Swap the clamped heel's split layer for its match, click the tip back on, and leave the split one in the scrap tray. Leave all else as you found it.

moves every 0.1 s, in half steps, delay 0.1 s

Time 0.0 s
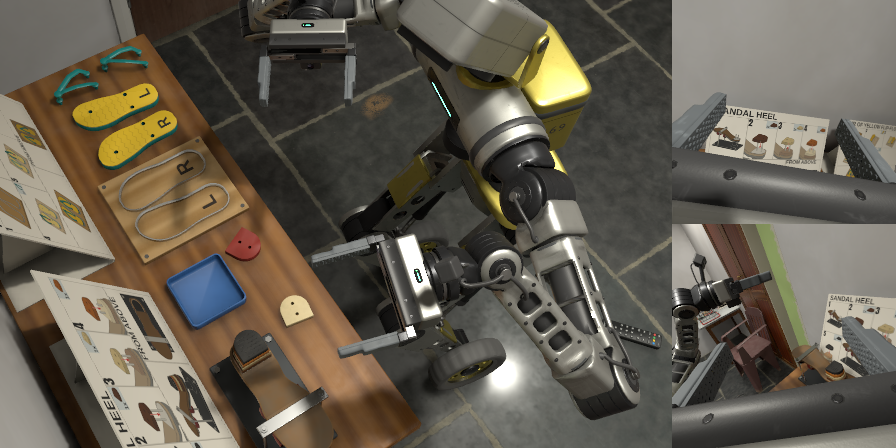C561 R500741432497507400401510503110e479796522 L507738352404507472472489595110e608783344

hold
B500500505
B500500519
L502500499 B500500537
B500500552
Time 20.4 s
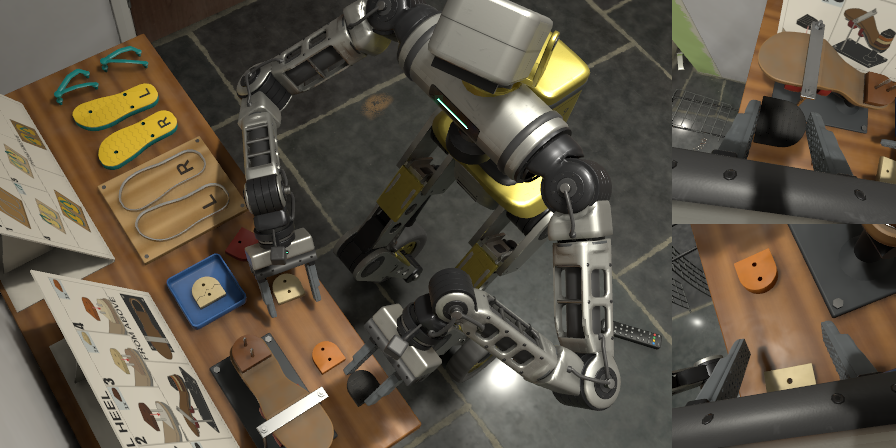C561 R498844397525577441408500461073e480821499 L523809350445574463444500583047e611809354

hold
R493500520502498499500
R484500541503496501500
R476502556504494503500
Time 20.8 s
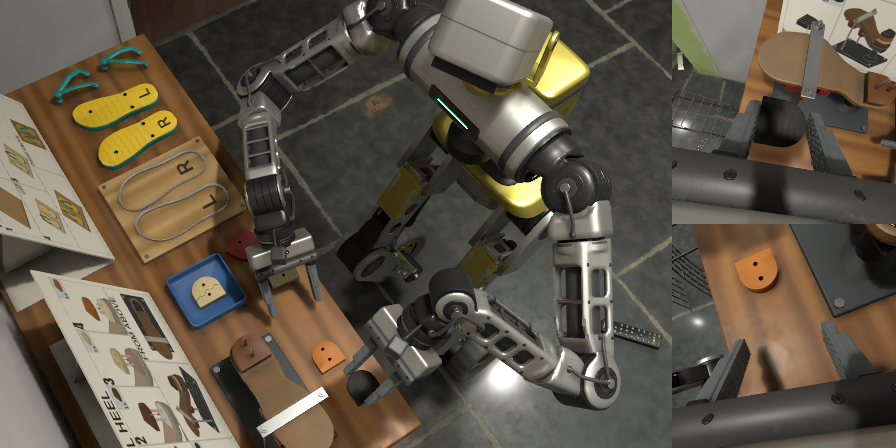C561 R497844398525577442408500460073e480821500 L523809350445574463444500583047e611809354

R475500562504494503500
R477500554503494501500
R483500539
R491502521502498499500
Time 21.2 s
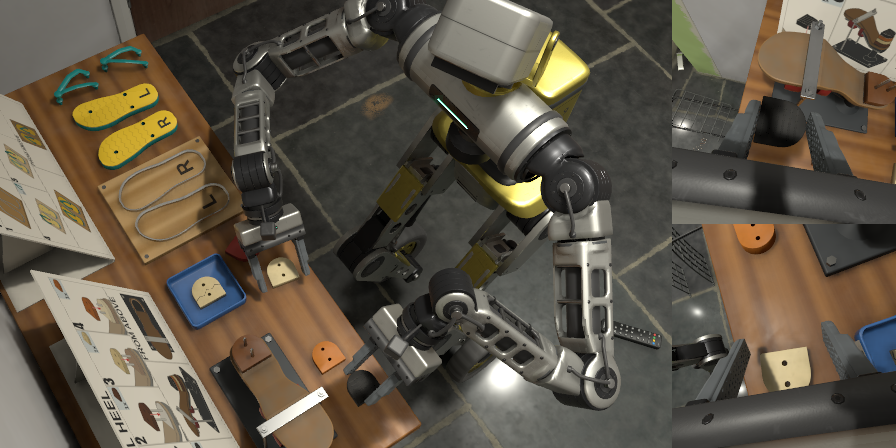C561 R492844411527579444410500457073e478819511 L523809350445574463444500583047e611809354

hold
hold
hold
R501510506501506502500
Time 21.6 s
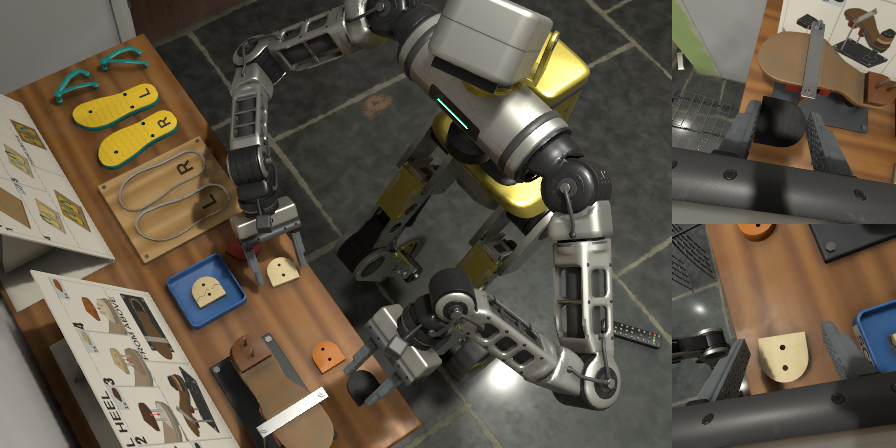C561 R491844413527579445410500456073e477818514 L523809350445574463444500583047e611809354

R502520512501510502500
R503524510
R503524505502502499500
R501516502
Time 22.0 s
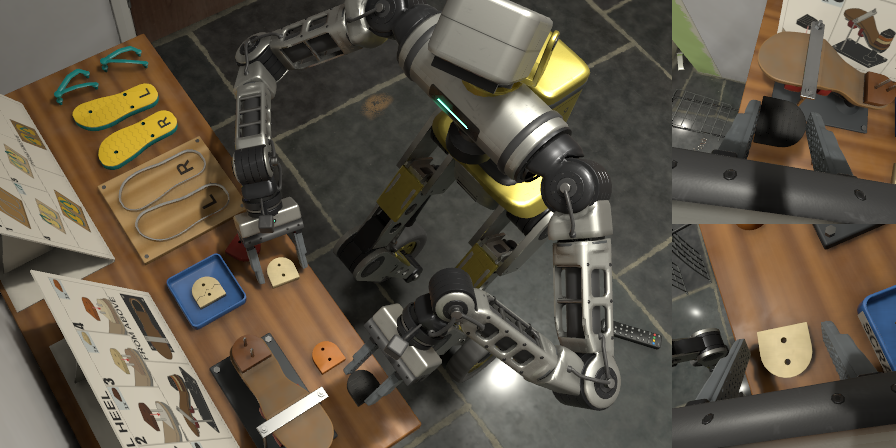C561 R491848415524579444408500460073e479820516 L523809350445574463444500583047e611809354

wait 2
R500500500500500500460
R500500500500500500460
R500500500500500500460
hold
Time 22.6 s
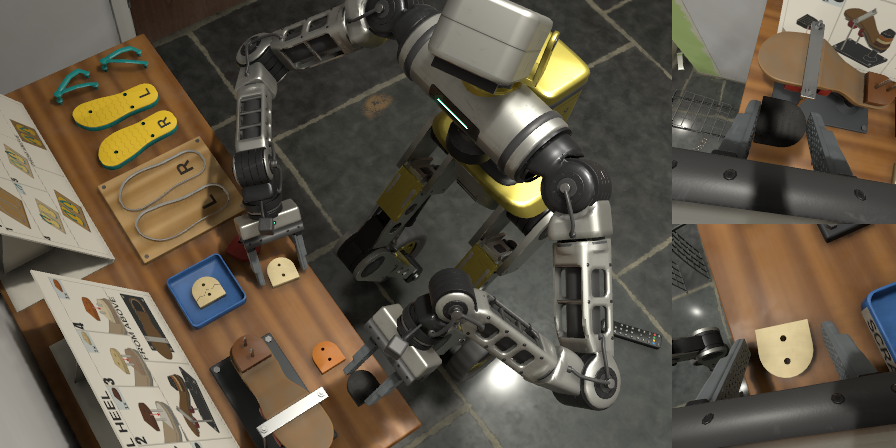C561 R491850415525580445408501460073e479820517 L523809350445574463444500583047e611809354

hold
R500500500501502502490
R500500500501502502490
R500500500500500500490
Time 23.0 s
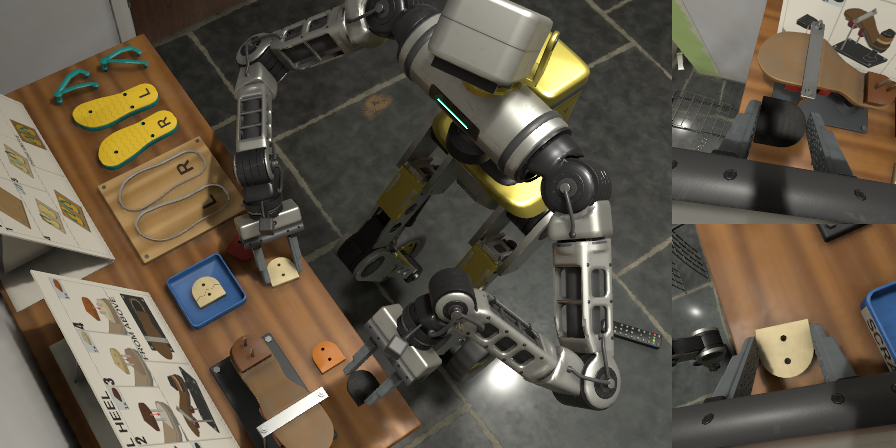C561 R491850415524580445408500461052e479820516 L523809350445574463444500583047e611809354

hold
hold
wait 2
R501478497
R499450494500498500500
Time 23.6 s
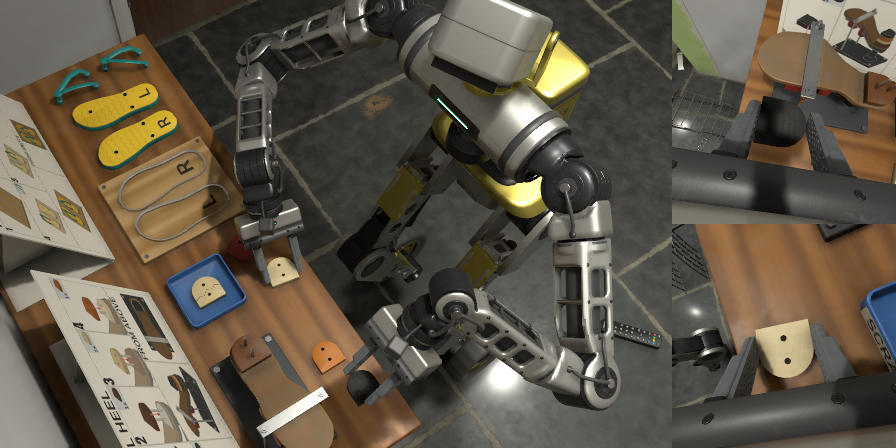C561 R491850415524580445408500461052e479820516 L523809350445574463444500583047e611809354

R497426486500496500500
R495414475500494500500
R494408469500492500500
R491410464500492500500
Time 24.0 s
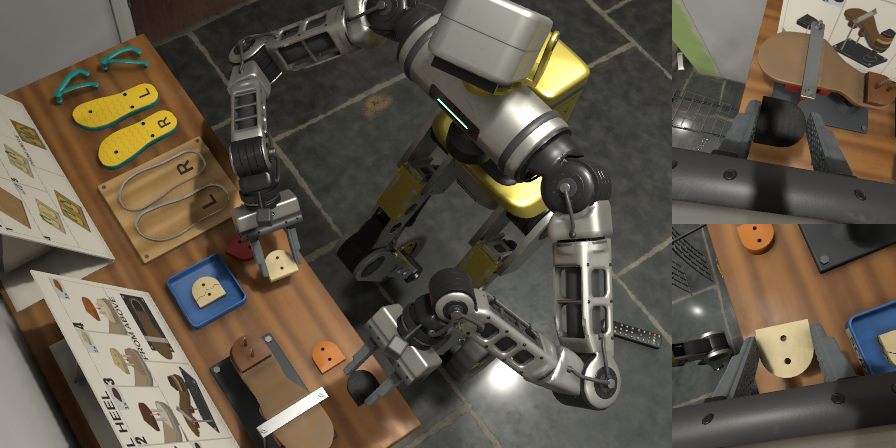C561 R491835412525580445409500458052e475815511 L523809350445574463444500583047e611809354

R487416452500492500500
R486426437500492500500
R483446423500492500500
R480464413498492501500
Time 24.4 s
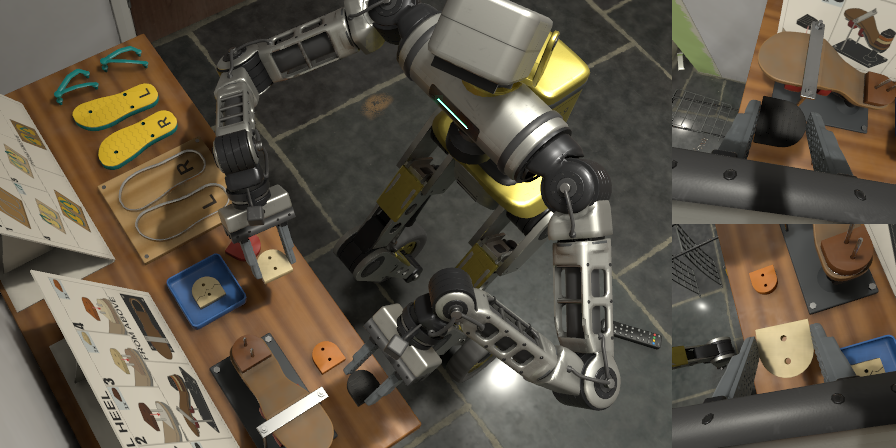C561 R488817402529580448412501452052e472806495 L523809350445574462444500583047e611809354

R477482408498494501500
R478496405498494501500
R477502408498494501500
R478506414498494501500
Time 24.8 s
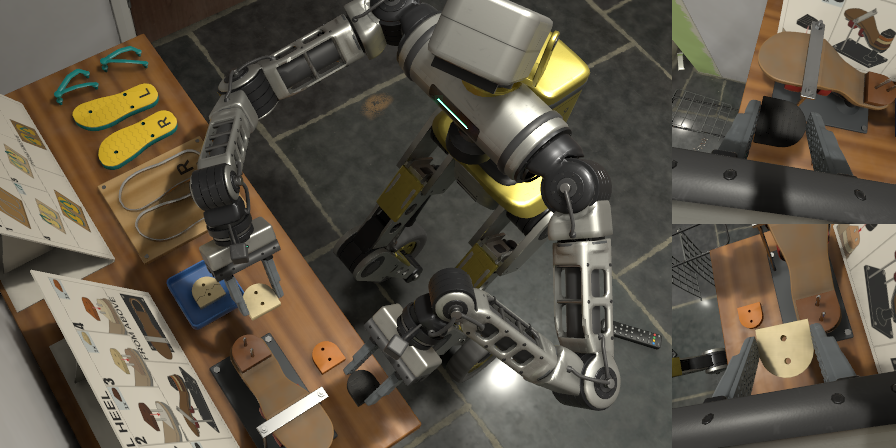C561 R484812382532580449415501447052e475797476 L523809350445574462444500583047e610809354

R483518441
R492526468
R494520489
hold
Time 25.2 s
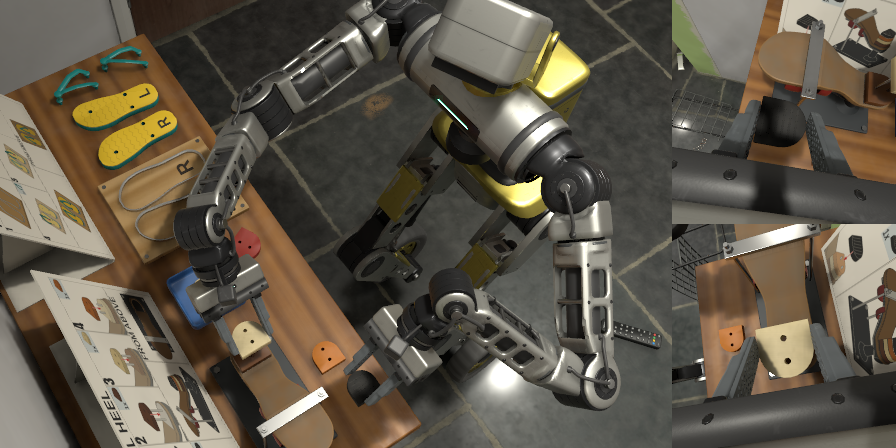C561 R481815369534580450417501445052e482791463 L523809350445574463444500583047e611809354

hold
R500500500
hold
R500504500500498500500
R500508500
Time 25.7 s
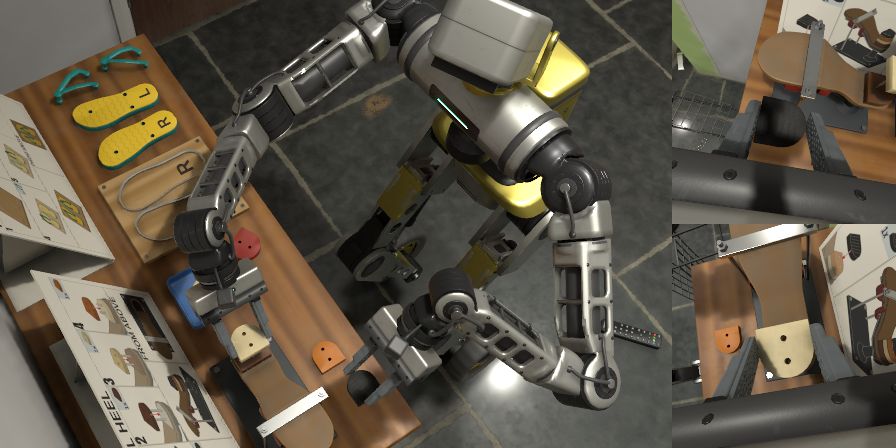C561 R481816369533580450417500445052e482791463 L523809350445574463444500583047e611809354

R500512500
R500512500
R500512500
R500512500
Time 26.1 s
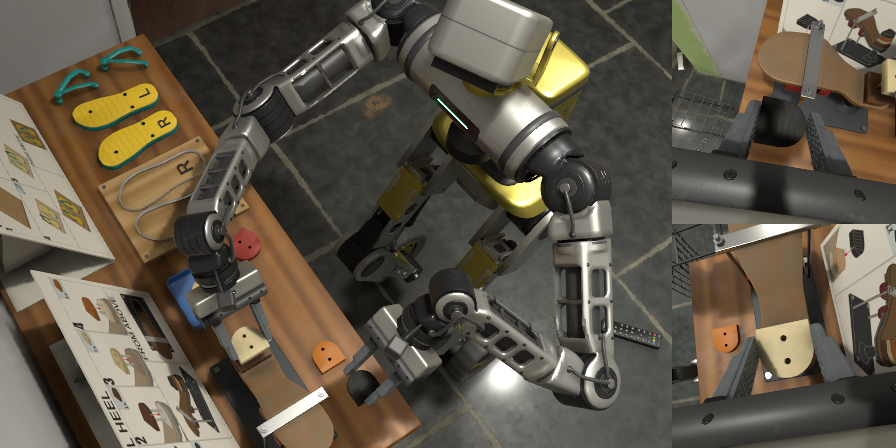C561 R481819369534580450417500444052e482792463 L523809350445574463444500583047e611809354

R500510500
R500510500
R500510500
R500512500
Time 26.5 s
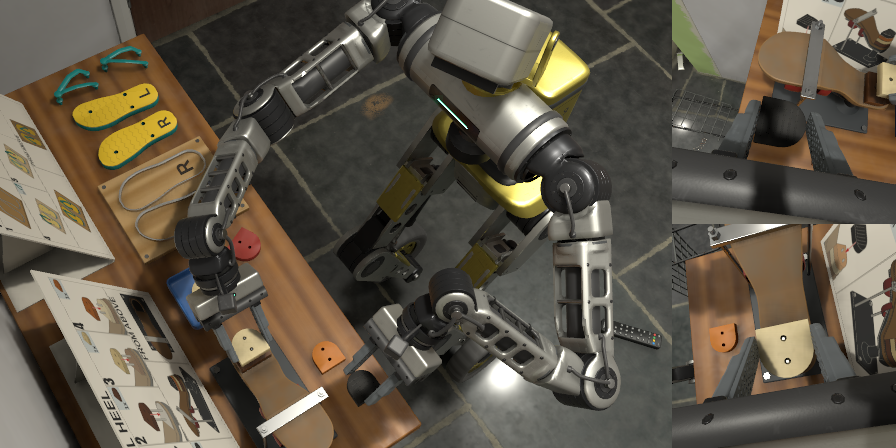C561 R481821369534580450417500444052e482793463 L523809350445574463444500583047e611809354

R500512500
R500512500
R501512502
R501512502
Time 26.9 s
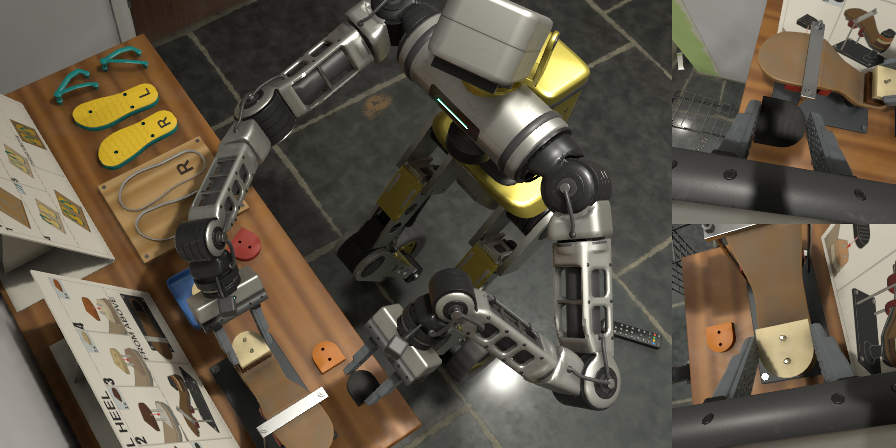C561 R481824369534580450417500444052e483794464 L523809350445574463444500583047e611809354

R500510500
R499508498
R500506500
hold
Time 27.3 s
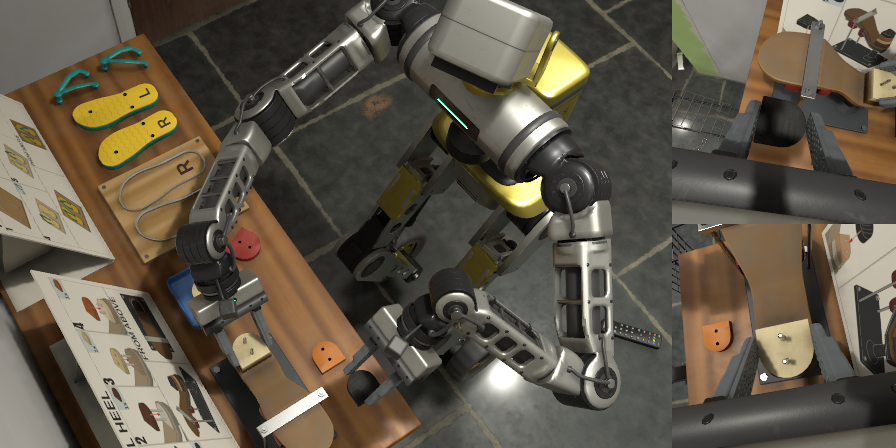C561 R481826369534580450417500444052e483796464 L523809350445574463444500583047e611809354

hold
R500502500500500500517
hold
hold
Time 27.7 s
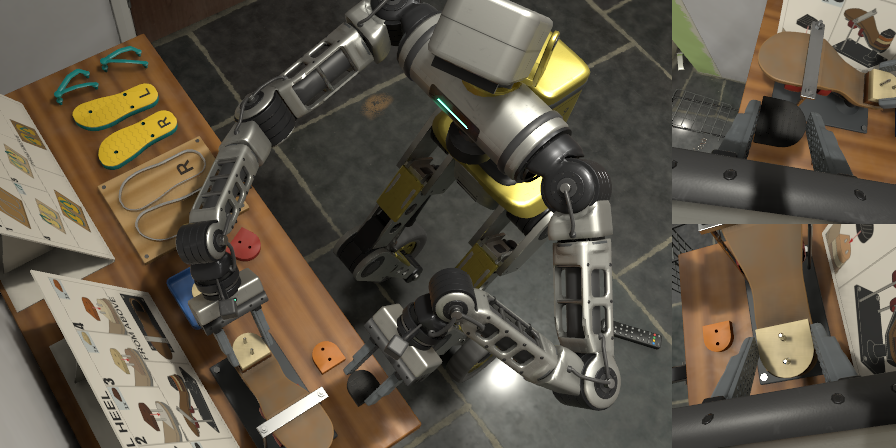C561 R481826369534580450417500444067e483796464 L523809350445574463444500583047e611809354

hold
R500496500
R500476500
R504454500
R523448505e496492502
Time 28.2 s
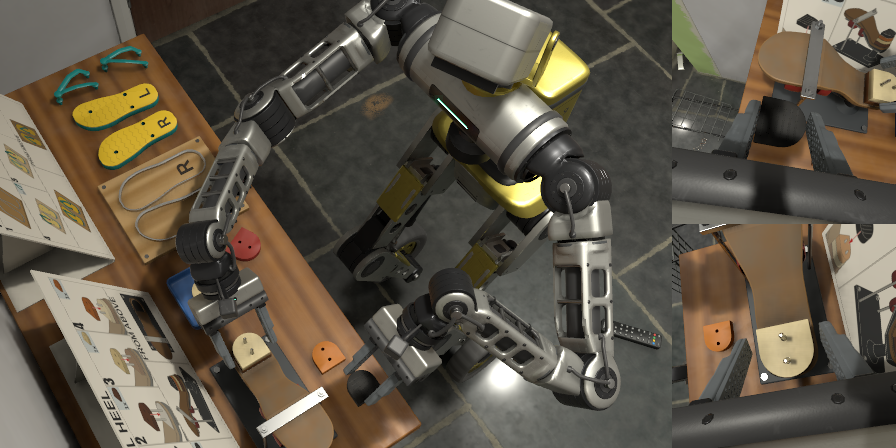C561 R481824369534580450417500444069e482795464 L523809350445574463444500583047e611809354

R545456512
R571476518499500498500
R592498522496500497500
R598518524495500496500
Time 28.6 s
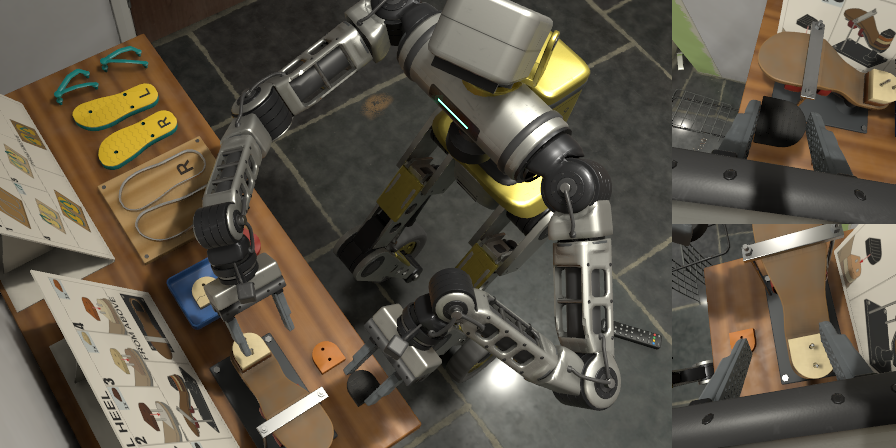C561 R490815371534579449417500444069e481796466 L523809350445574463444500583047e611809354

R590532523495498496500
R570558516495498496500
R549580510495500496500
R526592506
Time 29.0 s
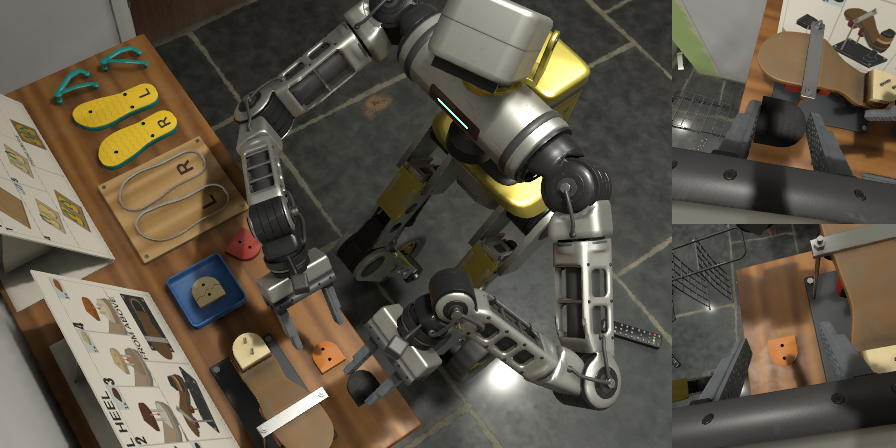C561 R509822376536577447417500444069e482806472 L523809350445574463444500583047e611809354

R508590502496500497500
R500574500e519542517
R500554500
R500526500
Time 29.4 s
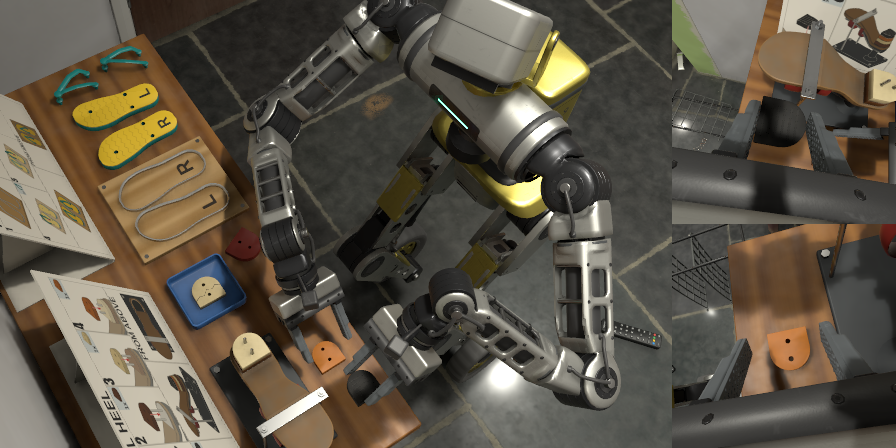C561 R512841376537575445417500444069e485817477 L523809350445574463444500583047e611809354

hold
hold
R500500500
R502502499
R503512496499500498500
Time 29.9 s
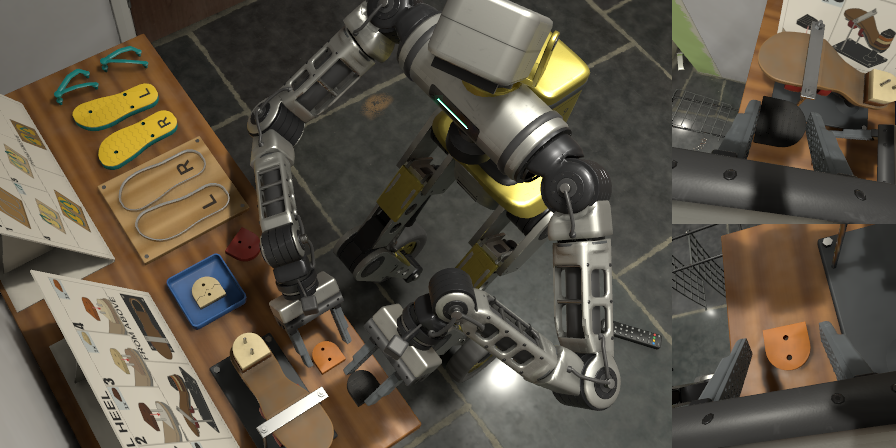C561 R512844376537575445417500444069e486819477 L523809350445574463444500583047e611809354

R505522493
R504524495
R502522499
R500514500
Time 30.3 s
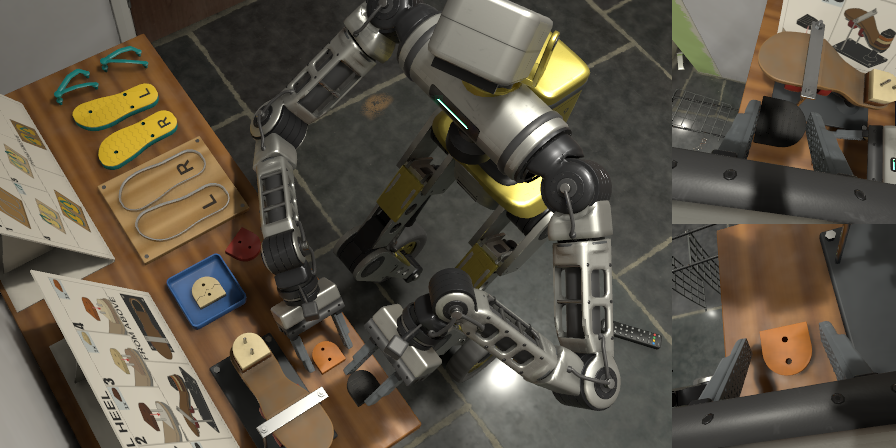C561 R513849375538574444417500444069e488820477 L523809350445574463444500583047e611809354

hold
hold
R500500500500500500460
R500500500500500500460
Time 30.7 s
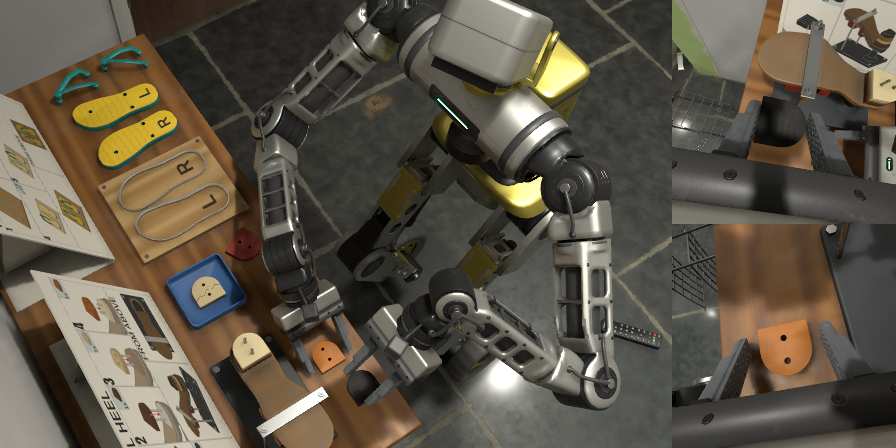C561 R513850375538574444417500444066e488821477 L523809350445574463444500583047e611809354

R500500500500500500460
R500500500500500500490
R500500500500500500490
R500500500500500500490
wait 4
R500476500
R498448501
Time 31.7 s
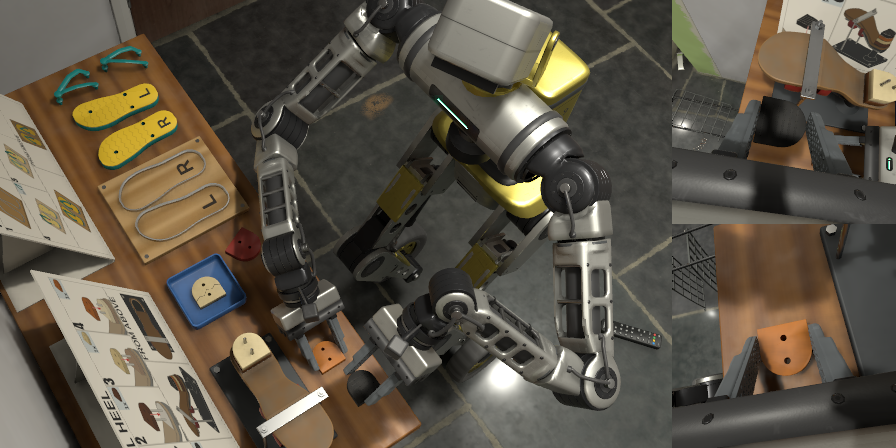C561 R513850375538574444417501444048e488821477 L523809350445574463444500583047e611809354

R496422500
R492410498
R489402497
R484402495
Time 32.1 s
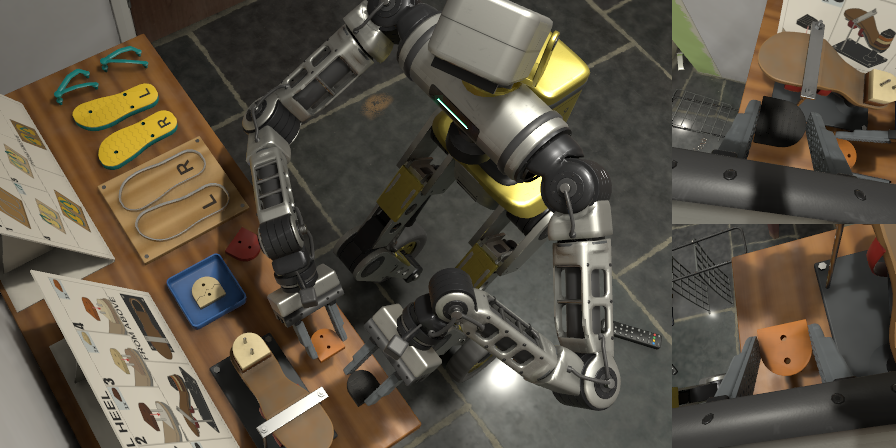C561 R512832375538574444417500444048e485814475 L523809350445574463444500583047e611809354

R466412491
R443426488
R422452483
R410474481
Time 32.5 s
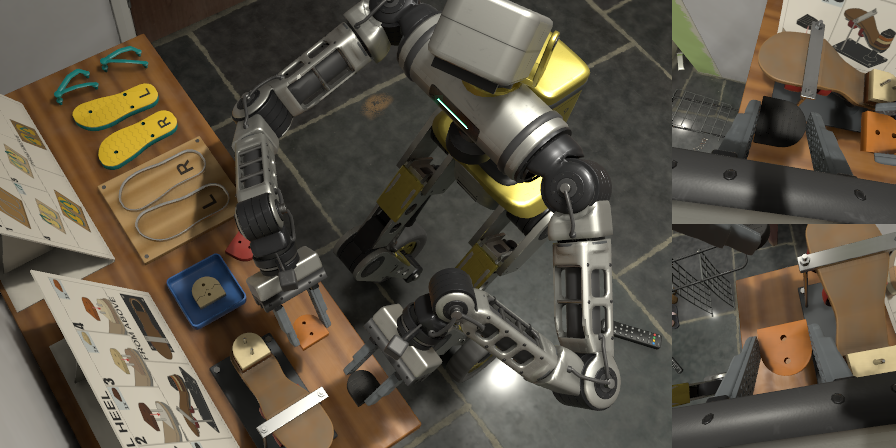C561 R502814373538574444417501444048e481803470 L523809350445574463444500583047e611809354

R407492480
R412504482
R439516488
R467524493
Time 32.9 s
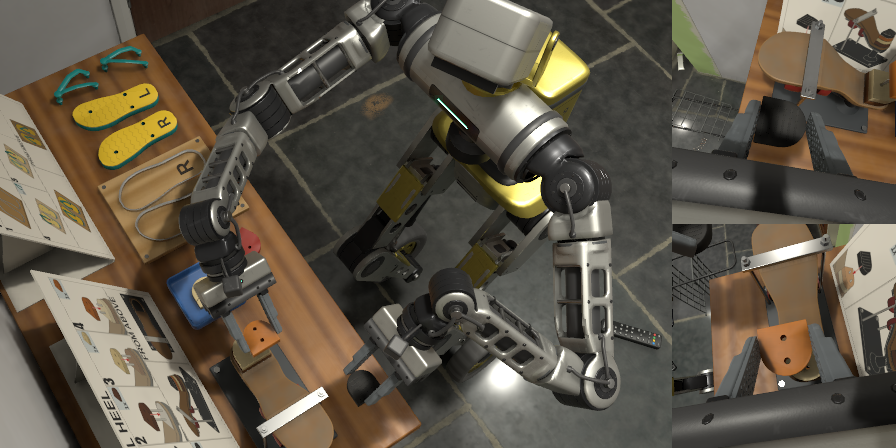C561 R483813369538574445417501444048e480795466 L523809350445574463444500583047e611809354

R486518496
hold
hold
hold
R500504500
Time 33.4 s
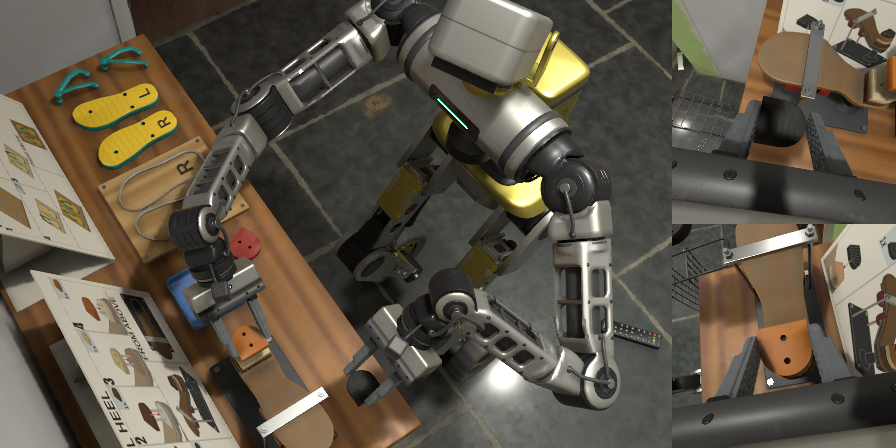C561 R481816368538574444417500444048e481794465 L523809350445574463444500583047e611809354

R501508502
R501510502
R500508500
R499510498
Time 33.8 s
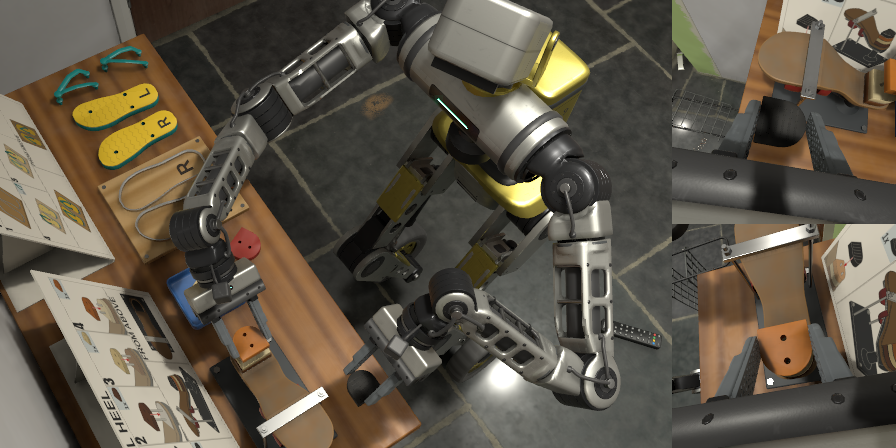C561 R481817369538574444417500444048e481795466 L523809350445574463444500583047e611809354

R500510500
R500510500
R500510500
R500512500
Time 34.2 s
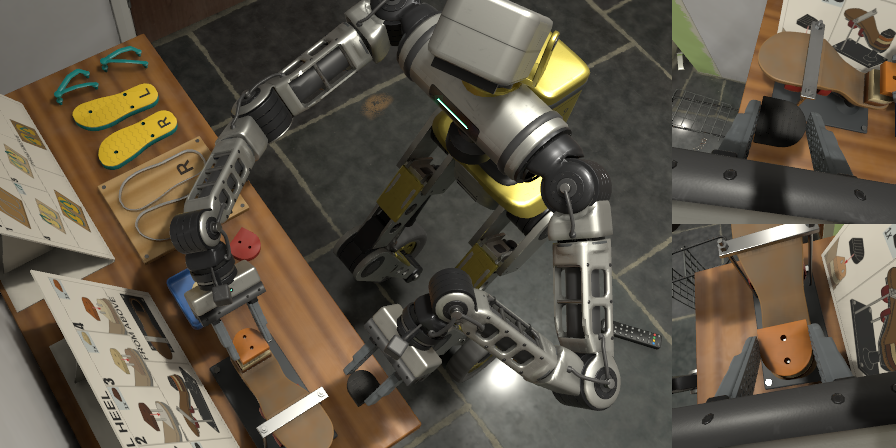C561 R481819369538574444417500444048e481796466 L523809350445574463444500583047e611809354

R500512500
R500510500
R500510500
R500508500
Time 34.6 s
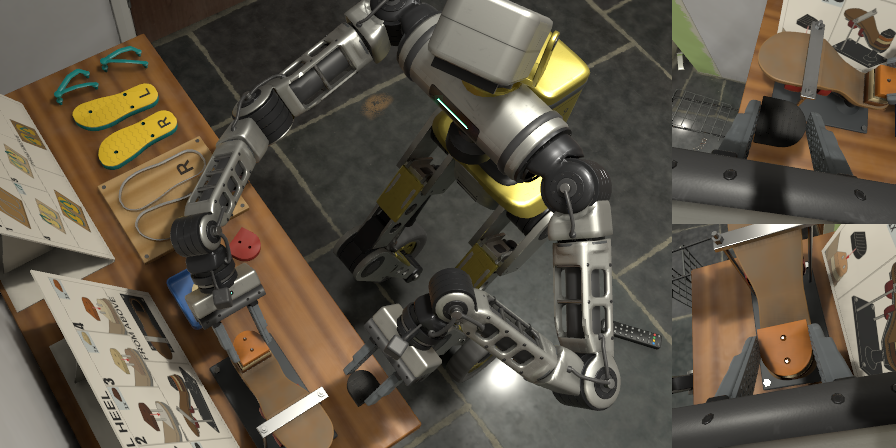C561 R481822368538574444417501444048e482797466 L523809350445574463444500583047e611809354

hold
hold
R500502500500500500518 L476500511
R499498503 L448498522
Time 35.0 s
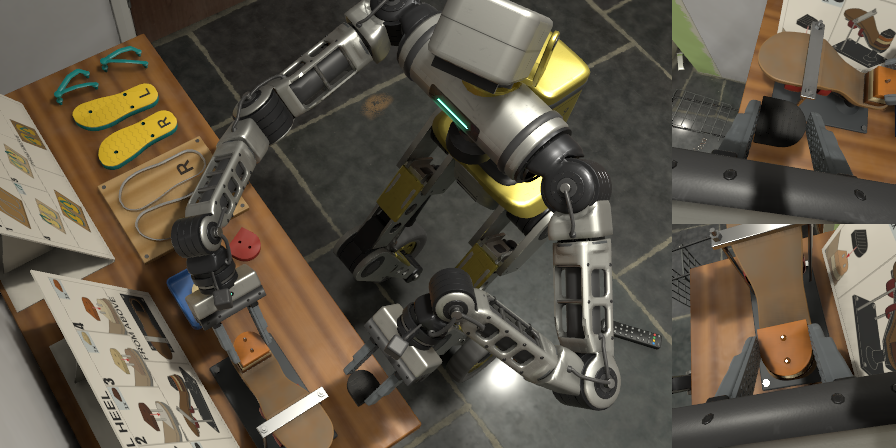C561 R481823368538574444417500444048e482798466 L523809350445574463444500583047e611809354

R497476506 L423498533
R492454514e491486505 L409498538
R478450539e479492525 L402496542
R463460566e468502550 L401496545
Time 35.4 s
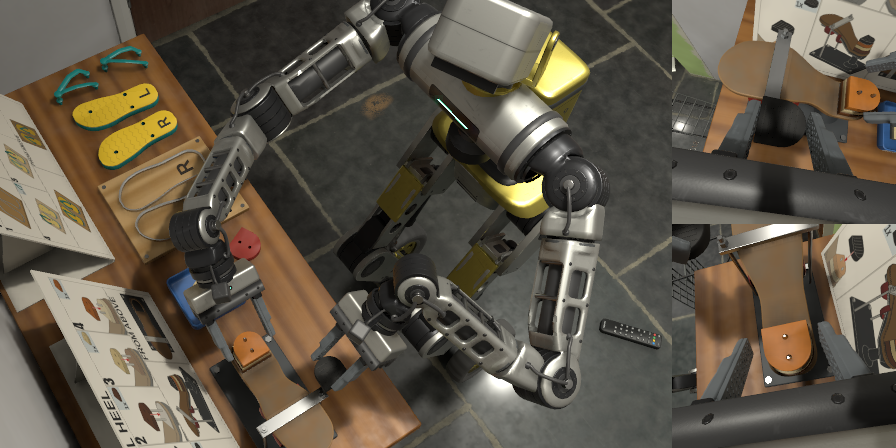C561 R480818370538574444417500444066e481796467 L507809356445575463444500583047e593810356

R455468584 L401496545
R454472587 L404500541
R456474586 L419512535
R458478582 L439526526
